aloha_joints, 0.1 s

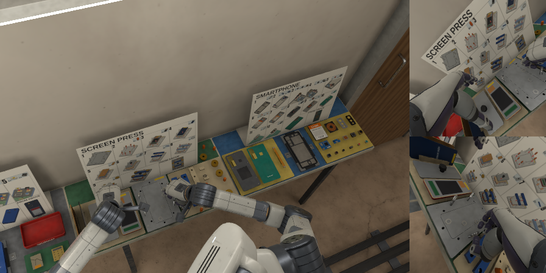R joints 24 29 -51 114 20 -70 29, 471 -52 48, 2 1 -100, 87 49 2, 9, tips 18 30 106, 18 64 107, 6 43 74, -10 40 66, -22 39 60. L joints 35 41 -43 128 31 -91 47, 479 150 173, 0 0 -100, -99 17 0, 96, tips 15 12 123, 21 -106 124, 4 -106 125, -13 -107 122, -28 -104 102. Torso joints 812. Base. Camera -12 158 1404, 44 -27 -86, -40 -91 8
[0.608, 0.722, -0.759, 2.241, 0.539, -1.580, 0.827, 1.00, 0.015, 0.012, 0.123, 0.021, -0.106, 0.124, 0.004, -0.106, 0.125, -0.013, -0.107, 0.122, -0.028, -0.104, 0.102, 0.418, 0.511, -0.892, 1.989, 0.350, -1.218, 0.505, 0.10, 0.018, 0.030, 0.106, 0.018, 0.064, 0.107, 0.006, 0.043, 0.074, -0.010, 0.040, 0.066, -0.022, 0.039, 0.060, 0.812, 0.000, 0.000, 0.000]

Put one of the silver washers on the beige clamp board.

[0.608, 0.722, -0.759, 2.242, 0.539, -1.580, 0.827, 1.00, 0.015, 0.012, 0.123, 0.021, -0.106, 0.124, 0.004, -0.106, 0.125, -0.013, -0.107, 0.122, -0.028, -0.104, 0.102, 0.430, 0.427, -0.924, 1.925, 0.294, -1.223, 0.517, 0.10, 0.018, 0.029, 0.106, 0.018, 0.065, 0.107, 0.006, 0.043, 0.074, -0.009, 0.040, 0.066, -0.021, 0.039, 0.060, 0.812, 0.000, 0.000, 0.000]
